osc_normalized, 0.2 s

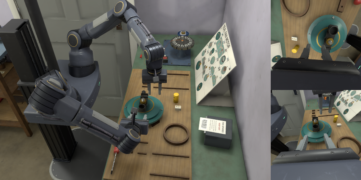R 454 -255 142, 1 91 -42, 100 -1 0, 52. L 511 -94 151, 0 0 -100, -100 -9 0, 36. Base. Camera 605 -986 958, -15 74 -66, 99 15 -6

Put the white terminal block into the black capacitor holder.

[0.000, 0.000, 0.000, 0.000, 0.000, 0.000, 0.06, 0.124, 0.032, -0.055, -0.002, -0.001, 0.413, 0.34, 0.000, 0.000, 0.000]
